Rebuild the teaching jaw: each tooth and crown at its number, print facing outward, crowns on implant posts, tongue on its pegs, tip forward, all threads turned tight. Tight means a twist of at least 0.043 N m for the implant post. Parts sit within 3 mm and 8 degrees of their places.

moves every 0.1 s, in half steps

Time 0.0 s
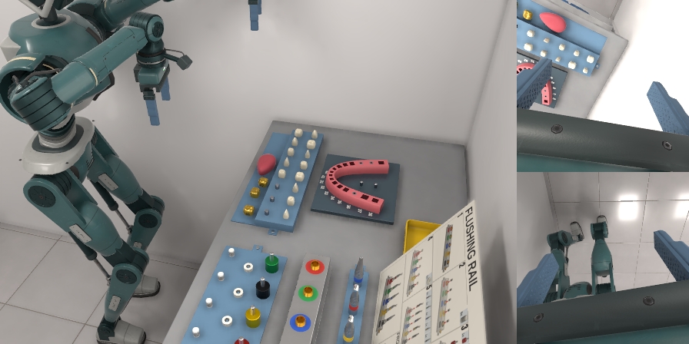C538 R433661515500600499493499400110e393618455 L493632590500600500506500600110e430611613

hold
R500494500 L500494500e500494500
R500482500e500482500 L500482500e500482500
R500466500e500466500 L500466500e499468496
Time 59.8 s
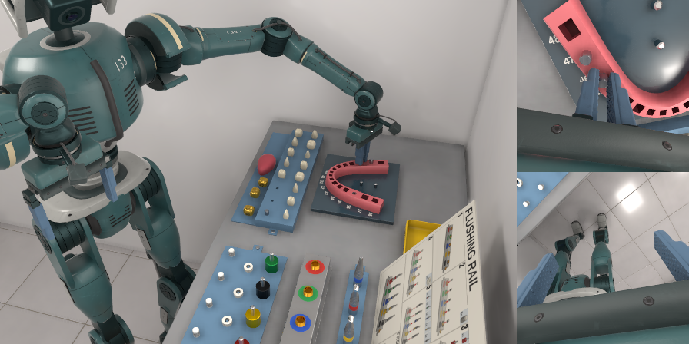C538 R422642399499600500434499425110e353599376 L567720539500600500426500432011e505636570

L500500500500592500500
L500500500500610500500e503494498
L500500500500612500500
L500500500500612500500
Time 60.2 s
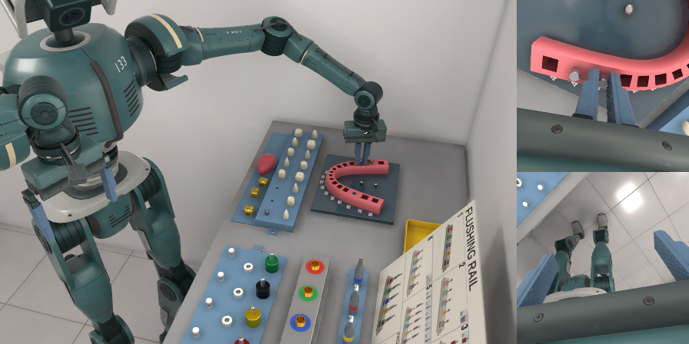C538 R422642399499600500434499425110e353599376 L567720539500600500400500496011e505635570

L500500500500612500500
L500500500502612499500
L500500500502612499500
L500500500500612500500
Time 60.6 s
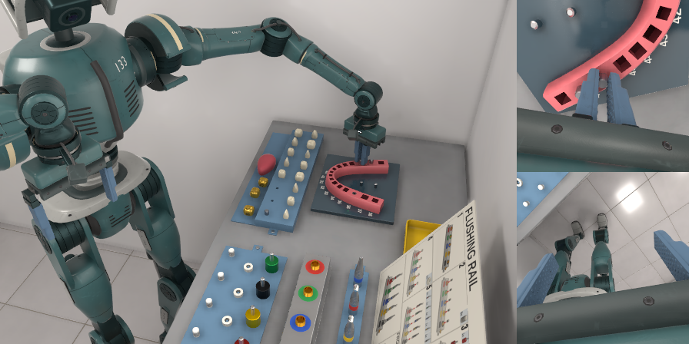C538 R422642399499600500434499425110e353599376 L567720539500600500437500578011e505636571

L502500499501612502500
L502500499502610499500e503498498
L502500499500612500500
L502500499500612500500
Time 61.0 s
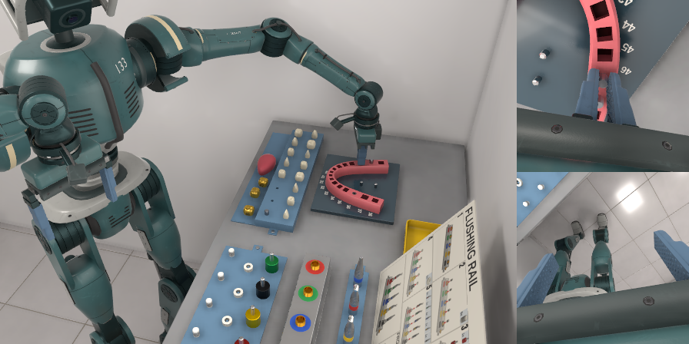C538 R422642399499600500434499425110e353599376 L567720539499600500515500599011e505636571

L502500499500612500500
L502500499500612500500
L502500499502612499500e500498500
L501500497502612499500
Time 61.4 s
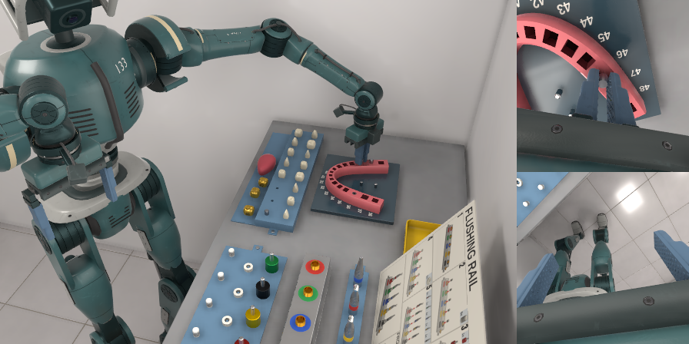C538 R422642399499600500434499425110e353599376 L567720539500600500583500556011e505637571

L501500497500612500500
L501500497500612500500
L501500497500612500500e502494496
L501500497500612500500
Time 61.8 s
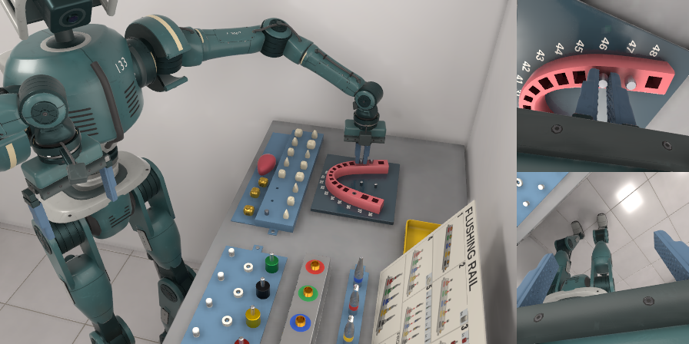C538 R422641399499600500434499425110e353599376 L567720539500600500597500478011e505636571

L501500497500612500500
L501500497500612500500
L499500498500612500500
L499500498500612500500
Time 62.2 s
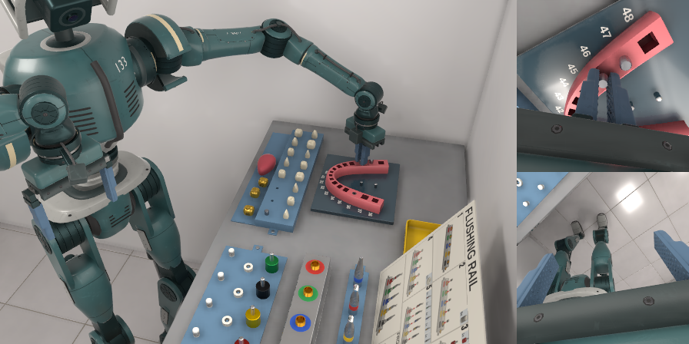C538 R422642399499600500434499425110e353599376 L567720539500600500550500413011e505637571

L499500498500612500500
L499500498500612500500
L499500498500606500510e502496499
L499500498500568500508
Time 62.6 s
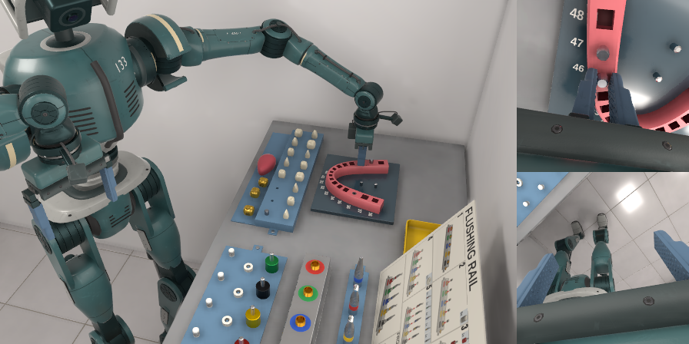C538 R422642399499600500434499425110e353599376 L567720539500600500475500403019e505637571

hold
hold
L501500502500492500500
L500500500500458500500
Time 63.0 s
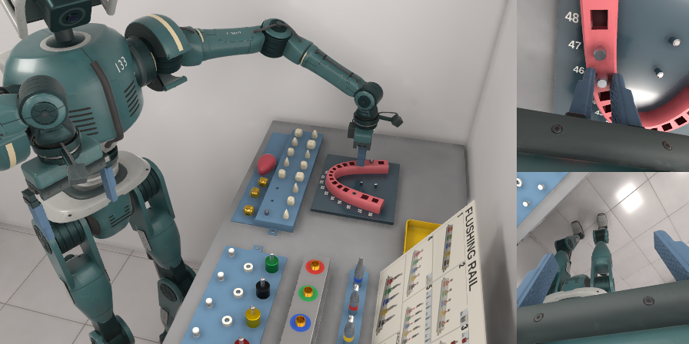C538 R422642399499600500434499425110e353599376 L567720539500600500476500403019e505637571

L500500500500420500500
L500500500500400500500
L500500500500396500500
L500500500500398500500
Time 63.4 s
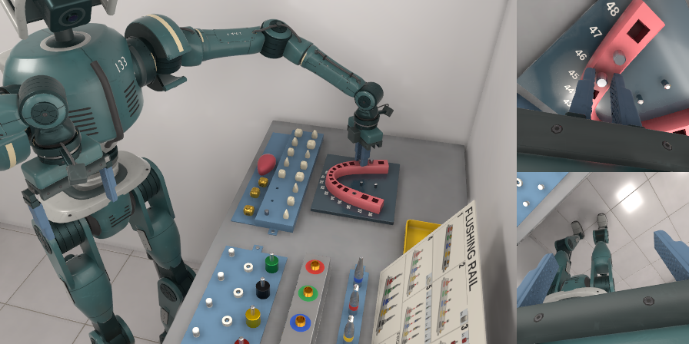C538 R422642399499600500434499425110e353599376 L567720539500600500546500411019e505637571

L500500500499398498500e501496502
L500500500499396498500
L500500500500396500500
L500500500498398501500
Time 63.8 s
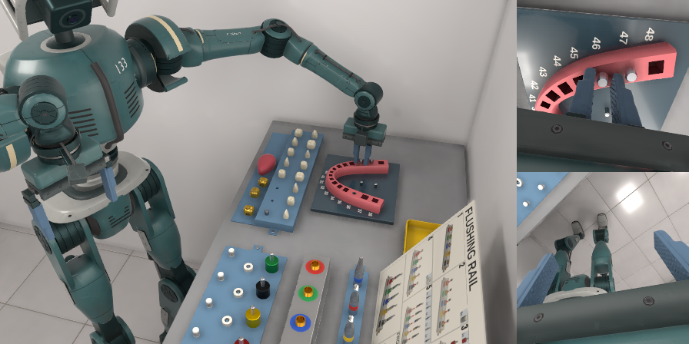C538 R422642399499600500434499425110e353599376 L567720539500600500595500468019e505637571

L500500500498398501500e501492497
L498500501500396500500
L500500500500396500500
L500500500500398500500
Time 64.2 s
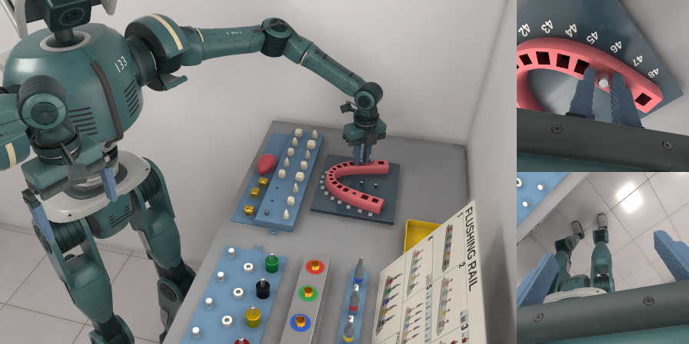C538 R422642399499600500434499425110e353599376 L567720539500600500591500542019e505636570

L502500499500398500500
L500500500500398500500
L500500500500396500500
L500500500500396500500
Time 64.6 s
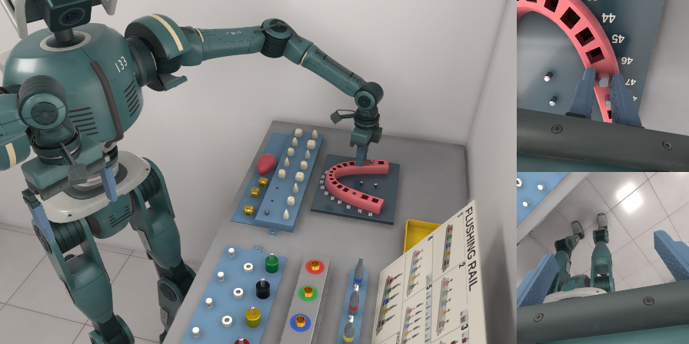C538 R422642399499600500434499425110e353599376 L567720539500600500546500589019e505637570

L500500500500398500500e498496501
L500500500499398498500
L500500500499396498500
L500500500500396500500
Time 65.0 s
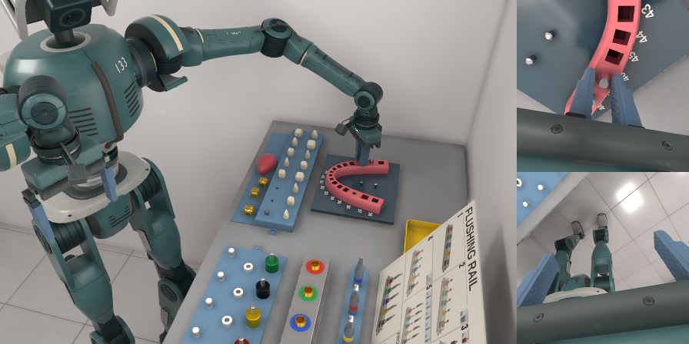C538 R422642399499600500434499425110e353599376 L567720539500600500462500593019e505636571

L500500500500404500500e504492495
L500500500500440500500
L500498500500478500500
hold
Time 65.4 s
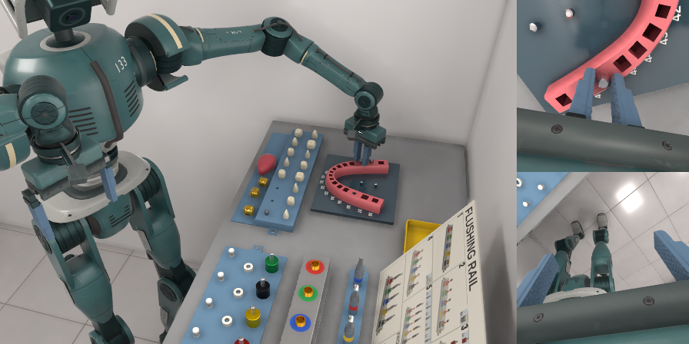C538 R422642399499600500434499425110e353599376 L567720539500600500432500573019e506635570

L500500500500500500481
hold
hold
hold
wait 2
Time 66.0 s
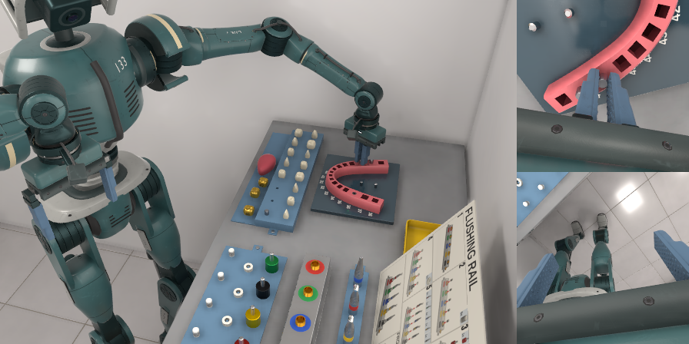C538 R422642399499600500434499425110e353599376 L567720539500600501432499573011e506635570

L502500499500544500505
L502500499500586500500
L502500499500604500500
L502500499500606500500
